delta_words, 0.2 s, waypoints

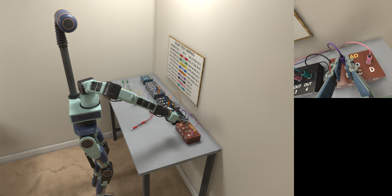R 282 972 1216, 76 58 29, 35 1 -94, 14. Base. Camera 1098, 0 54 84, 100 0 0

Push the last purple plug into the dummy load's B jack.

R down 12 tipaway 0 close 14 B500500500
